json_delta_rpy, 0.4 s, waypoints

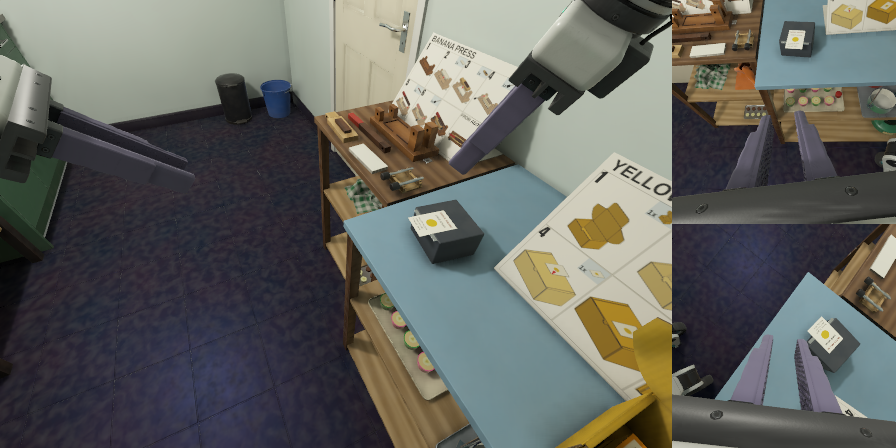R 473 -141 358, 28 25 -93, 82 -57 10, 27. L 432 206 347, 40 -58 -71, -82 -57 0, 26. Base. Head 3 46. Camera 153 4 559, 69 4 -72, 5 -100 0

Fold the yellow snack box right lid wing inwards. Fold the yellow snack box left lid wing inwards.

{"right": {"position": {"x": -2.4, "y": 0.7, "z": 0.9}, "rotation": {"roll": -0.1, "pitch": -0.2, "yaw": 0.0}}, "left": {"position": {"x": -2.4, "y": 0.5, "z": 1.2}, "rotation": {"roll": -0.1, "pitch": -0.3, "yaw": 0.1}}, "base": {"forward": -8.2, "left": 0.4, "turn_left": -3.8}, "head": {"pan": -0.1, "tilt": -0.1}}
